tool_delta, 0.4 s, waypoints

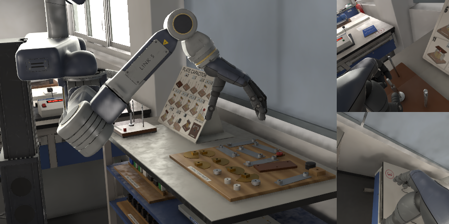R 135 292 1131, 0 100 0, 100 0 -4, 96, tips 15 -12 123, 21 106 124, 4 106 125, -13 107 122, -28 104 102. L -203 561 2309, 30 95 9, 15 4 -99, 19, tips 17 -23 107, 17 -70 107, 7 -43 74, -10 -40 65, -21 -40 59. Base. Camera 651, -1 24 97, 100 5 0

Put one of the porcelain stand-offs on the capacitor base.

R500500500t500500500 L549539448498500507501t500500500i500500500m500500499r500500501l501500500 B500500500
